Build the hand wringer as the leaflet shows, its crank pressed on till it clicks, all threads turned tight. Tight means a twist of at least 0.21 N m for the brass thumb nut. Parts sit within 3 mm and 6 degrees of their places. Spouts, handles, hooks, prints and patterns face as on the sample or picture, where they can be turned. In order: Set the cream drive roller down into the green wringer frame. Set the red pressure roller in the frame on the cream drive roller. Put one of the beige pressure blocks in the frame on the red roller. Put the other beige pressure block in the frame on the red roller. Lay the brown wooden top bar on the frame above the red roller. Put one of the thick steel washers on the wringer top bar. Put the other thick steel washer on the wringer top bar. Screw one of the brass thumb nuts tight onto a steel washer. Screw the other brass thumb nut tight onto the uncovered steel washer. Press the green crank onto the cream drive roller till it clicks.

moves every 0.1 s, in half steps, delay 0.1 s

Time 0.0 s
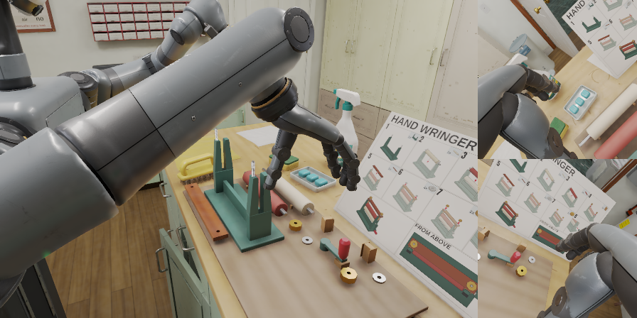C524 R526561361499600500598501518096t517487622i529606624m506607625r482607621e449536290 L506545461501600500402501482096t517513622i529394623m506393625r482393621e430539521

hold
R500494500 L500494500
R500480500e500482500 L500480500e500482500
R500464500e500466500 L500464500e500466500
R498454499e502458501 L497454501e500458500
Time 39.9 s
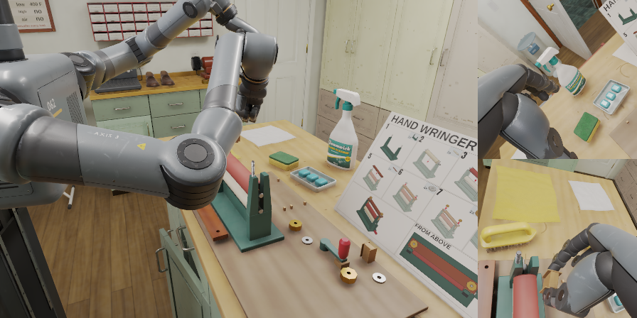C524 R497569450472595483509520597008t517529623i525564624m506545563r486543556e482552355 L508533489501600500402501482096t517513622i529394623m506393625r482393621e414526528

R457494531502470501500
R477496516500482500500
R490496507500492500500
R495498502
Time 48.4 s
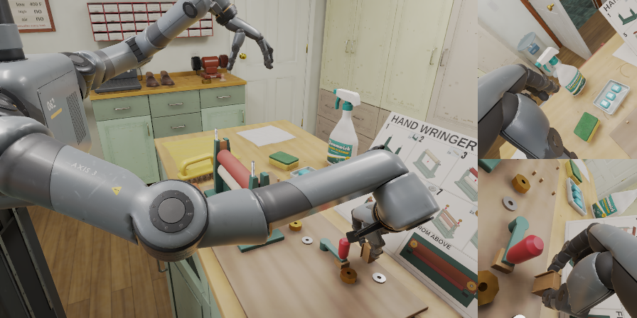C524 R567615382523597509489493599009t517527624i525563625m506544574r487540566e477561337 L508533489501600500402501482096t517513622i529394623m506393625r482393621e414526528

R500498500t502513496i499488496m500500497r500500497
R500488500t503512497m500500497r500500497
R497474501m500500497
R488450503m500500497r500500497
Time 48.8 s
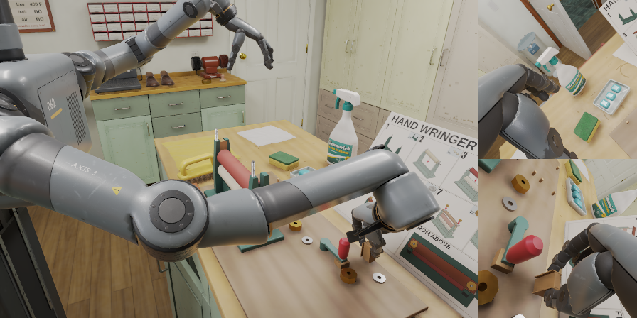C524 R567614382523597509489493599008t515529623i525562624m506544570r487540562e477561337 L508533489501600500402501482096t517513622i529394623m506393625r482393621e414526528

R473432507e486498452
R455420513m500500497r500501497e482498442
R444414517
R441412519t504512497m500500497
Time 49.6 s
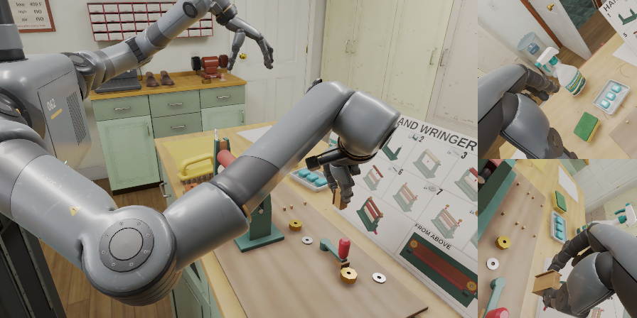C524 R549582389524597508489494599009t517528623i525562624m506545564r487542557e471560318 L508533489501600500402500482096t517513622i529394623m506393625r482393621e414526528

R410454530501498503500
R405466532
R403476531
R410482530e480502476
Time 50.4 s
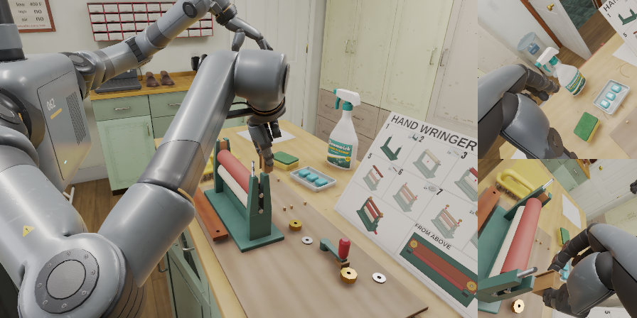C524 R513568401523597509488494599009t517528623i525562624m506545563r487542557e463560307 L508533489501600500402501482096t517513622i529394623m506393625r482393621e414526528

R495498502501498503500
hold
hold
R498506499
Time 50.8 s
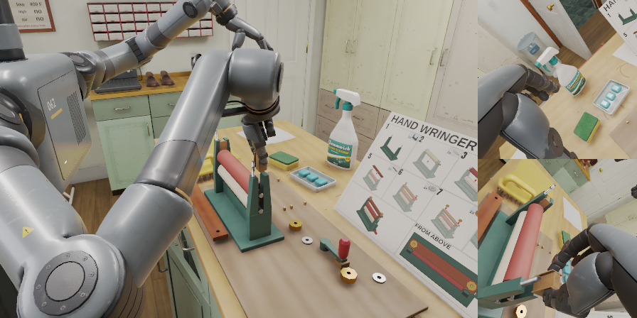C524 R511568401522597509488493599009t517528623i525562624m506545563r487542557e463560307 L508533489501600500402501482096t517513622i529394623m506393625r482393621e414526528

R496512498501500498500
R496514498
R498512499
R500514500500498500500
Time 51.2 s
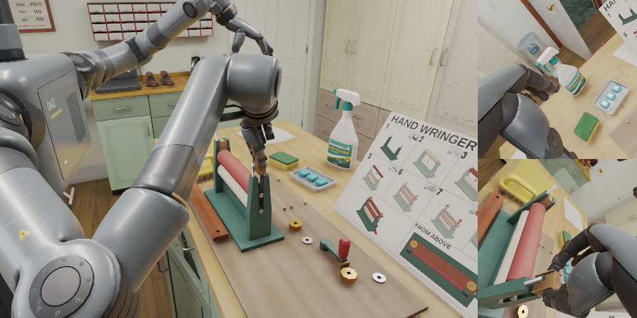C524 R510570401523597510488493599009t517528623i525562624m506545563r487542557e461561306 L508533489501600500402501482096t517513622i529394623m506393625r482393621e414526528

R500516500
R500518500498500499500
R499522502
R499524502496500498500
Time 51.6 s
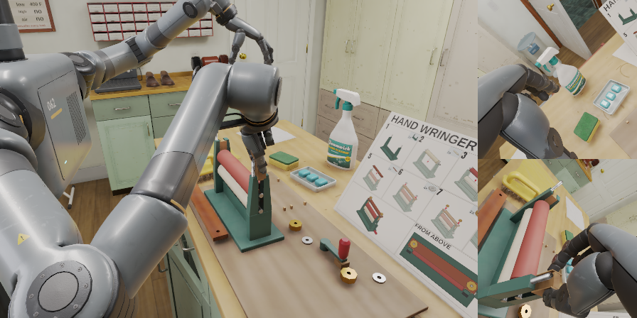C524 R510573401523597509487494599009t517528623i525562624m506545563r487542557e461562306 L508533489501600500402501482096t517513622i529394623m506393625r482393621e414526528

R500522500496500498500
R498520499
R500518500
R501516498504500502500
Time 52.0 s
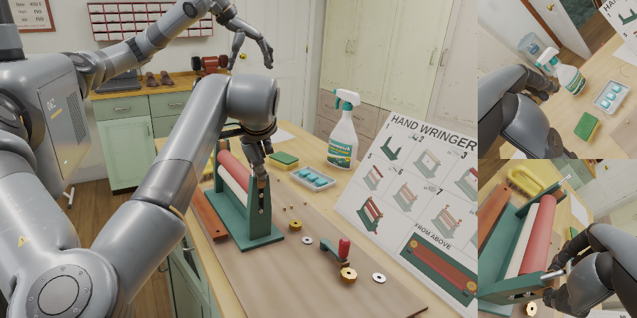C524 R510578401524597507487496599009t517528623i525562624m506545563r487542557e460564306 L508533489501600500402501482096t517513622i529394623m506393625r482393621e414526528

R501512498505500502500
hold
R500500500
hold
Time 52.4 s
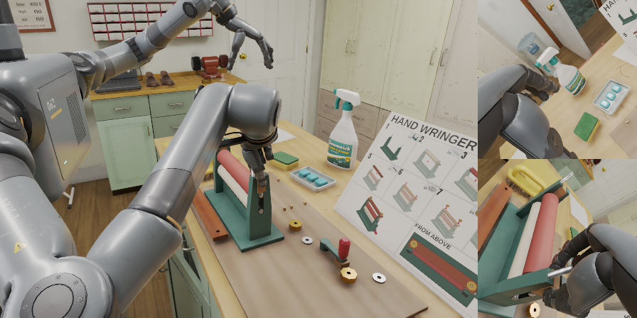C524 R510581401523597510487493599009t517528623i525562624m506545563r487542557e458565305 L508533489501600500402501482096t517513622i529394623m506393625r482393621e414526528

hold
R500502500t501506499i499494499
Rt499500500i500499500
Rt500499500i500501500
R500500500t500499500i500502500
Rt501498500i500502500
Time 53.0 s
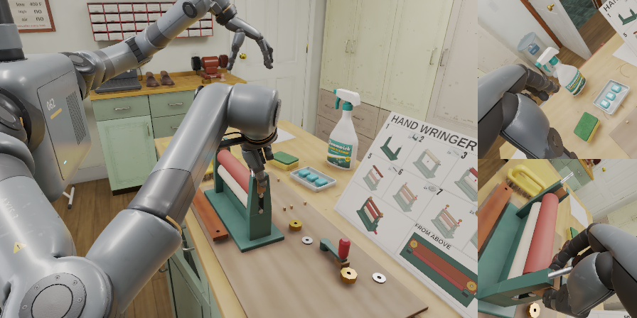C524 R510581401523597510487493599011t516527623i525564625m506545563r487542557e458565305 L508533489501600500402501482096t517513622i529394623m506393625r482393621e414526528

R500498500t500497500i500502500
R500488500t501494500i501506500m500499504r500499504
R498476499t500495500m500500506r500498506
R498458499i500505500m500500506r500498506
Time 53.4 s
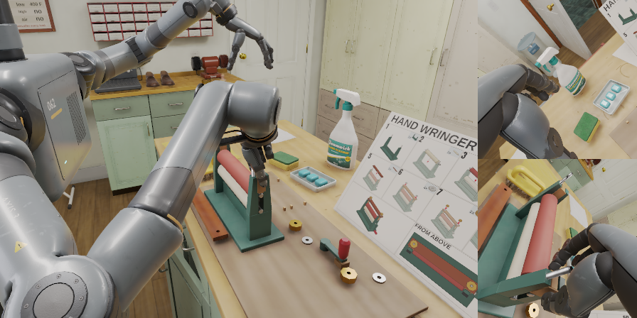C524 R510579401523597510487493599017t517522623i525569625m506544566r487541559e458565305 L508533489501600500402501482096t517513622i529394623m506393625r482393621e414526528

R500446500m500500506r500499505
R500454500m500499505r500500504
R500468500m500499504
R500484500
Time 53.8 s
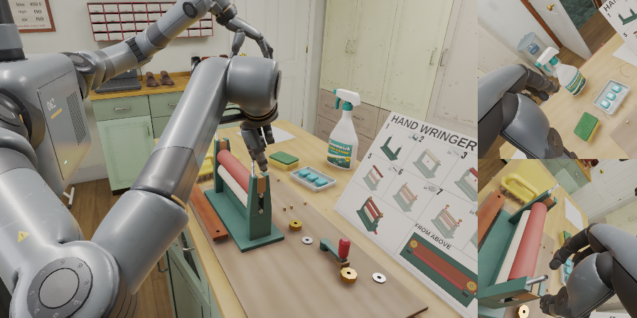C524 R510570401523597510487493599021t517520623i526572625m506544573r487540566e461561306 L508533489501600500402501482096t517513622i529394623m506393625r482393621e414526528

Rm500500501
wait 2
Rt500499501i500502501m500500501
Rt500492502i501510502m500501512r500499505
Rt500481501i502522501m500515534r500503526
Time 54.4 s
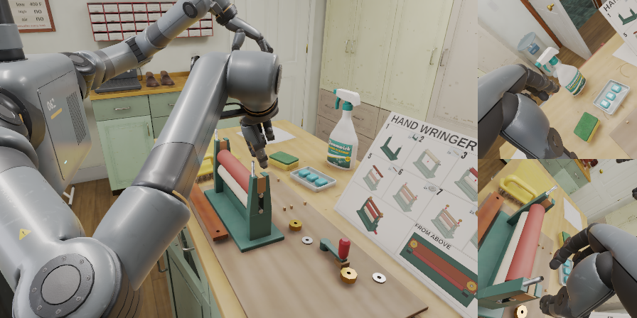C524 R510568401523597510487493599023t517519624i526574626m506543576r487540566e462560306 L508533489501600500402501482096t517513622i529394623m506393625r482393621e414526528

Rt500473499i502525499m500538545r498529550
Rt500475497i502522497m500557535r496557547
Ri501513497m500542515r495557526
Rm500524501r497533506
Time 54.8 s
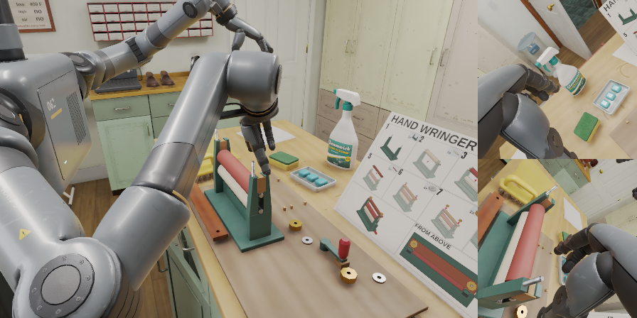C524 R510568401523597510487493599089t517491623i529603625m506589626r485579622e462560306 L508533489501600500402501482096t517513622i529394623m506393625r482393621e414526528

Rm500512498r499516498
Rm500508499r499509498
Rm500504500
hold
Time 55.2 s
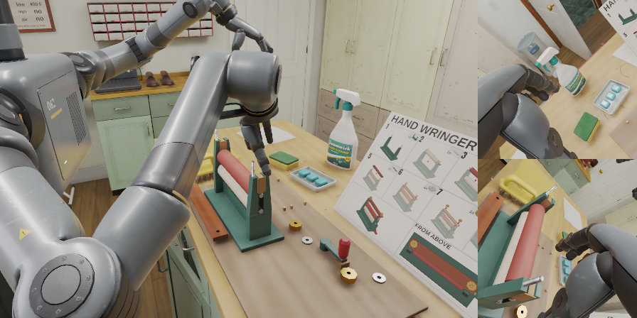C524 R510568401523597510487493599096t517487622i529606623m506607624r482605621e462560306 L508533489501600500402501482096t517513622i529394623m506393625r482393621e414526528

B498500500
B490500500
B477500500
B470500500
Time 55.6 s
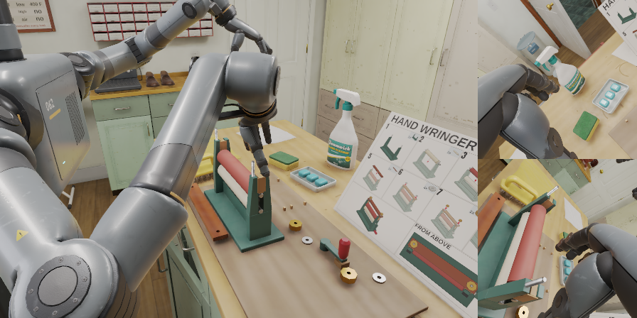C524 R508569401522597510487493599096t517487622i529606623m506607624r482607621e460560306 L506534489500600500402500482096t517513622i529394623m506393625r482393621e412526528

B475500500
B488500500
hold
hold
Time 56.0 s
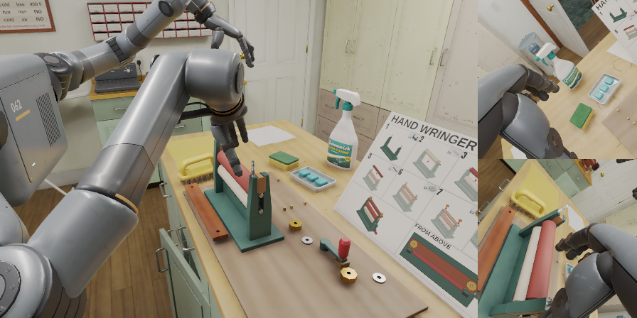C524 R496567399524597510487493599096t517487622i529606623m506607624r482607621e451560304 L494531487502600500402502482096t517513622i529394623m506393625r482393621e403526526

hold
hold
hold
hold
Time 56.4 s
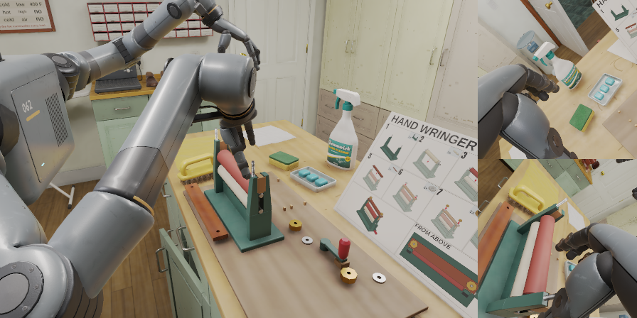C524 R499568399523597510487493599096t517487622i529606623m506607624r482607621e451560304 L497533487500600500402500482096t517513622i529394623m506393625r482393621e403526526

hold
hold
hold
hold
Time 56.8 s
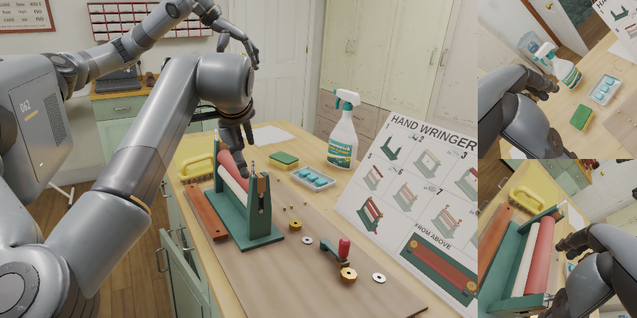C524 R500569399523597510487493599096t517487622i529606623m506607624r482607621e451560304 L498533487500600500402500482096t517513622i529394623m506393625r482393621e403526526

hold
hold
hold
hold
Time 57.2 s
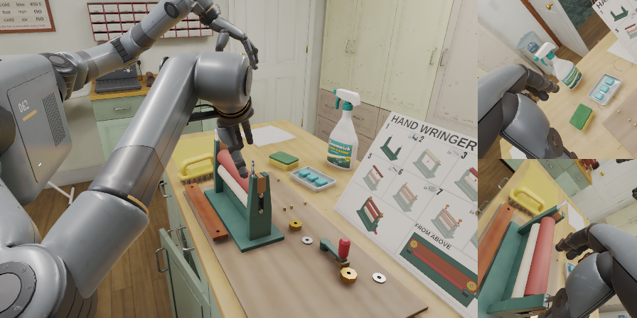C524 R499568399523597510487493599096t517487622i529606623m506607624r482607621e451560304 L497533487501600500402501482096t517513622i529394623m506393625r482393621e403526526

hold
hold
hold
hold
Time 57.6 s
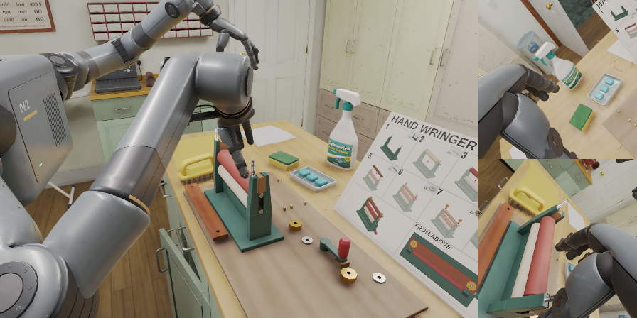C524 R499568399523597510487493599096t517487622i529606623m506607624r482607621e451560304 L497533487501600500402501482096t517513622i529394623m506393625r482393621e403526526

hold
hold
hold
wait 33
R495498506502506501500t500512502i499490501m500494500r500495500
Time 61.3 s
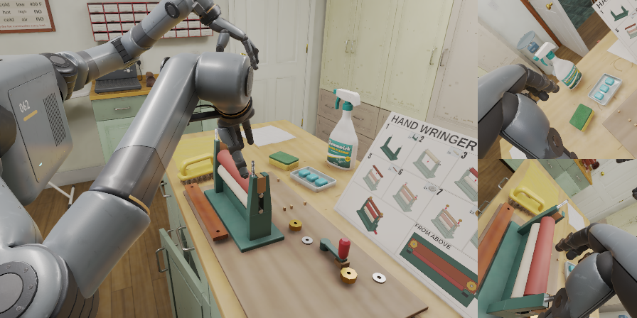C524 R499568399523597510487493599096t517487622i529606623m506607624r482607621e451560304 L497533487501600500402501482096t517513622i529394623m506393625r482393621e403526526

R490498517501516503500t500517502i499485501m500489500r501489500
R481498533502528505500t500516501i499486501m500488500r501489500
R472498547504540506500t500511500i499488500m500488500r501489500
R467496553505548509500t500511500i499488500m500488500r501489500
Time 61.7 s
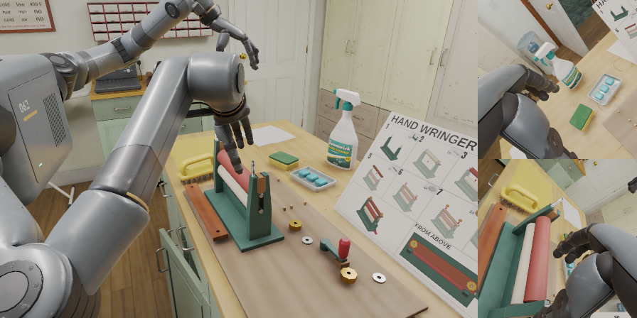C524 R497568403522597508499492600075t517503624i528592625m506597624r483597621e452561305 L497533487501600500402501482096t517513622i529394623m506393625r482393621e403526526

R464496556505552509500t500506500i499490500m500488500r501489500
R461502557507552510500t500506500i500495500m500490500r501489500
R456508555507554510500i500498500m500495500r500495500
R449516549507554510500t500502500i500498500m500499500r500496500
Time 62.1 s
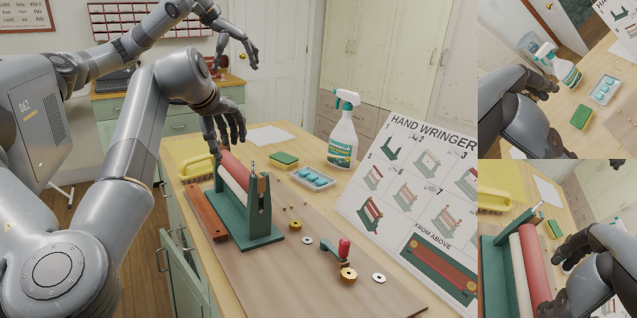C524 R489568415517598503536490593052t517512624i527580625m506582625r484583621e456562312 L497533487501600500402501482096t517513622i529394623m506393625r482393621e403526526

R445522545507552510500t501512498i499492499m500497499
R440532541505552509500t500501500i500499500m500499500
R440542536505552509500i500502500m500499500
R452562533506548507500
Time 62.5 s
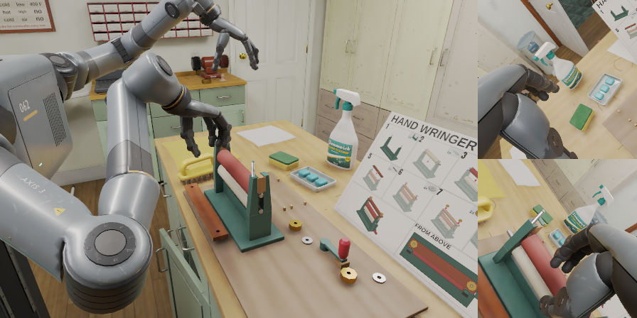C524 R476574426511599501574491567043t517518623i526576625m506579624r485579621e461568329 L497533487501600500402501482096t517513622i529394623m506393625r482393621e403526526

R468582527504540506500
R487594518504526506500
R504596511503516503500
R510592507501512503500
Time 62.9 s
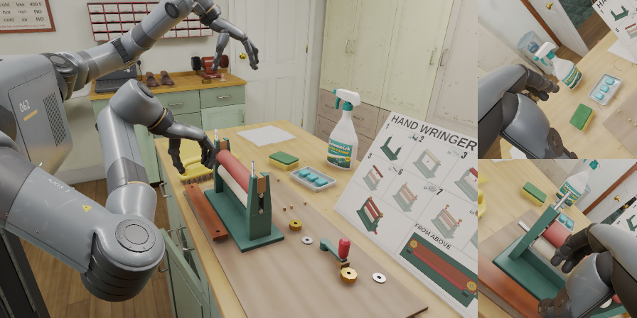C524 R470589431507600501588493546047t517515624i526578625m506579624r485579621e459575334 L497533487501600500402501482096t517513622i529394623m506393625r482393621e403526526

R511584505501510503500e482520492
R507560503502506501500
R505536502500504500500
R502518501500502500500
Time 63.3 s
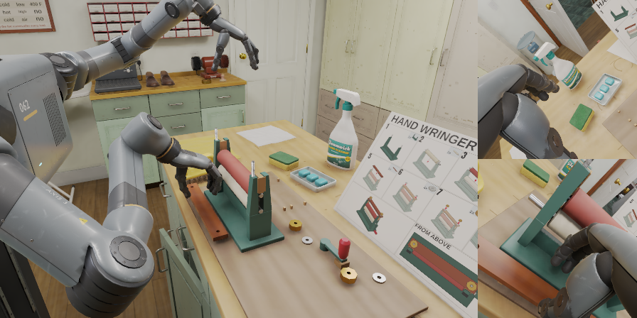C524 R472607432506600502592494540047t517515624i526578625m506579624r485579621e455580333 L497533487501600500402501482096t517513622i529394623m506393625r482393621e403526526

R500506500
R500502500
hold
hold
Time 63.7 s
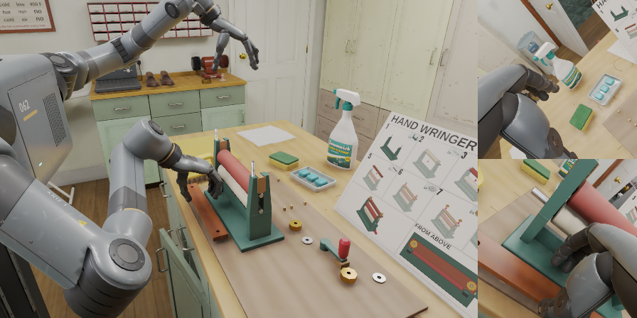C524 R472609432506600502592494539047t517515624i526578625m506579624r485579621e454580333 L497533487501600500402501482096t517513622i529394623m506393625r482393621e403526526

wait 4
R500498500
hold
hold
hold
R501510498
R503520497
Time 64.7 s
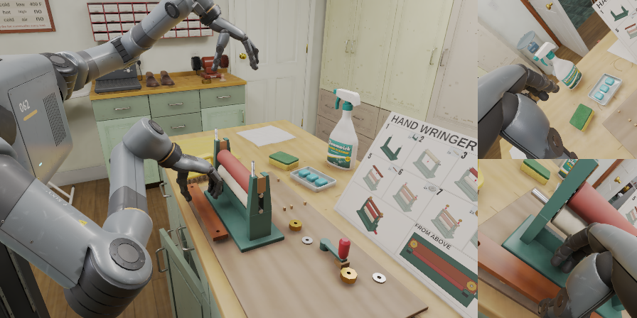C524 R472609432506600502592494539047t517515624i526578625m506579624r485579621e454580333 L497533487501600500402501482096t517513622i529394623m506393625r482393621e403526526

R503526497502502501500
R502526501
R502524501
R498520499
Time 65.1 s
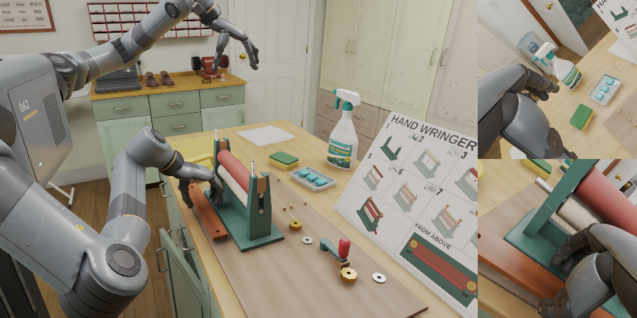C524 R473615432505600502592494538047t517515624i526578625m506579624r485579621e452582332 L497533487501600500402501482096t517513622i529394623m506393625r482393621e403526526

R491512496
R485504493
R480500491
R478500490
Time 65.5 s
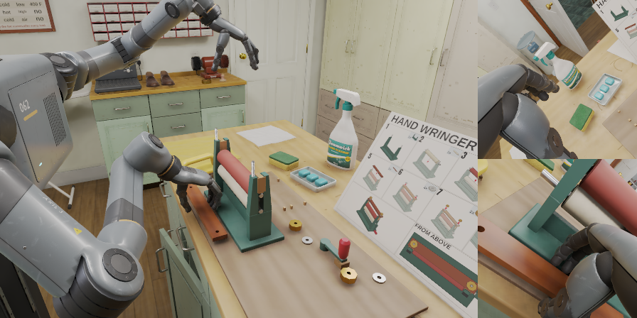C524 R471617431506600502592494538047t517515624i526579625m506579624r485579621e451583331 L497533487501600500402501482096t517513622i529394623m506393625r482393621e403526526

R485502493
R495506498e503496497
R502510501
R504512502
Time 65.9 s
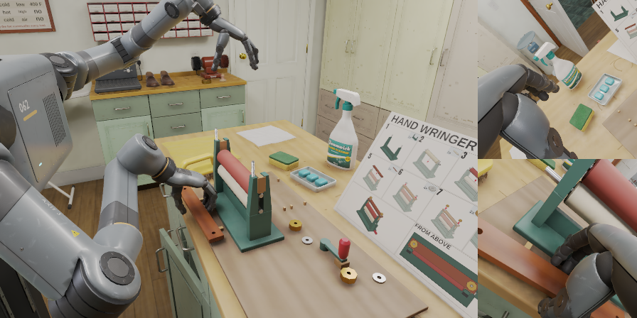C524 R468618430506600502592494538047t517515624i526579625m506579624r485579621e450583330 L497533487501600500402501482096t517513622i529394623m506393625r482393621e403526526

hold
hold
hold
Rt500502500i500498500m500498500r500497500
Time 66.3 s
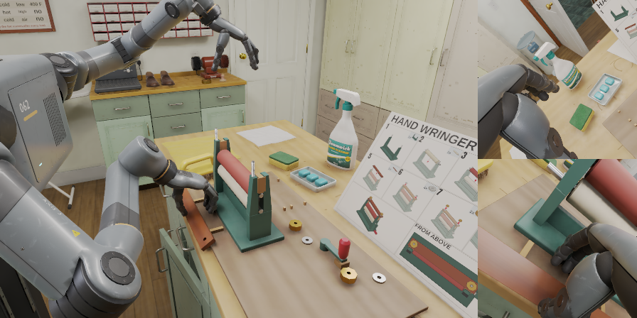C524 R468619430506600502592494538047t517515624i526579625m506579624r485579621e450583330 L497533487501600500402501482096t517513622i529394623m506393625r482393621e403526526

Rt500505500i500495500m500495500r500495500
Rr500495500
Rt500505500i500495500m500495500r500494500
Rt500504500i500495500m500495500r501494500
Rt500504500i500495500m500496500r501494500
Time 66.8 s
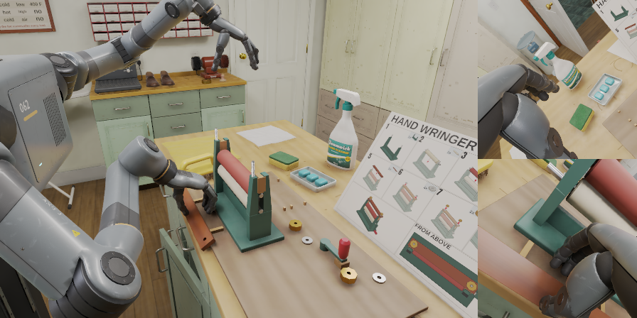C524 R468619430505600502592494538038t517520624i526574625m506574624r485573621e450583330 L497533487501600500402501482096t517513622i529394623m506393625r482393621e403526526

Rt500505500i500495500m500496500r501494500
Rt500505500i500495500m500496500r501494500
Rt500506499i500495500m500496500r501494500
Rt500506499i500495500m500496500r501494500
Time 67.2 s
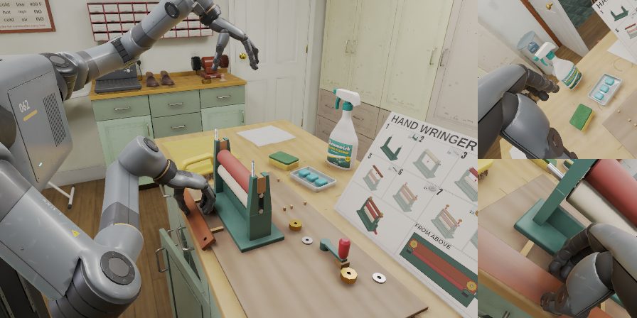C524 R468619430505600502592494538028t517524624i525567625m506569624r486565621e450583330 L497533487501600500402501482096t517513622i529394623m506393625r482393621e403526526

Rt500500499i500495500m500496500r501494500
Rt500499500i500499500m500496500r500499499
Ri500501500m500495500
Rm500495500
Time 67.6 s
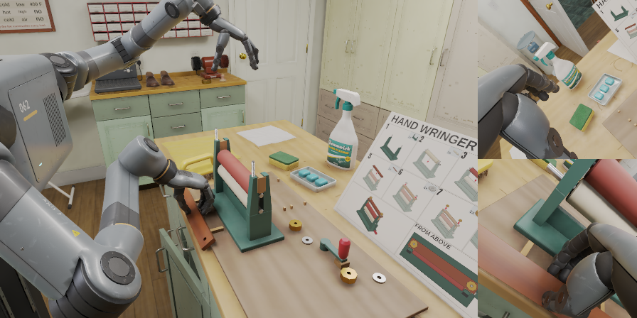C524 R468619430505600502592494538022t516525623i525563625m506564624r486560622e450583330 L497533487501600500402501482096t517513622i529394623m506393625r482393621e403526526

Rt500501500i500499500m500501500
Rt501508499i500495499m500499499
hold
Rt501508499i500496499
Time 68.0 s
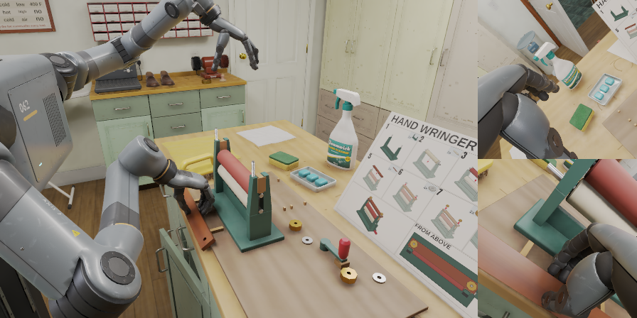C524 R468619430505600502592494538020t516525624i525562625m506562625r486561621e450583330 L497533487501600500402501482096t517513622i529394623m506393625r482393621e403526526

Ri500496499
Ri500495499m500497500
hold
Ri500496499
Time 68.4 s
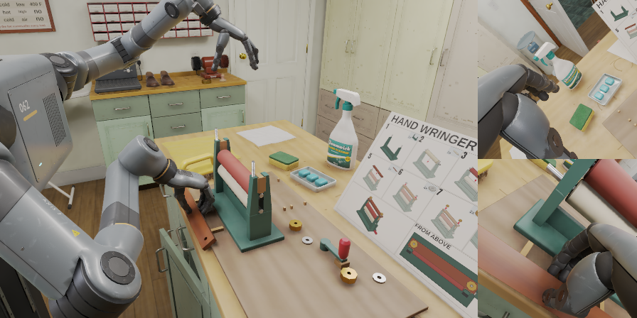C524 R468619430505600502592494538017t517528624i525561625m506562625r486561621e451583330 L497533487501600500402501482096t517513622i529394623m506393625r482393621e403526526

Rt500501500i500501500m500503500r500504501
Rt500491501i501512501m500511500r499512501
Rt500484500i502519500m500516500r498518500
Rt500483500i502518500m500516500r499513500
Rm500511499r499511499
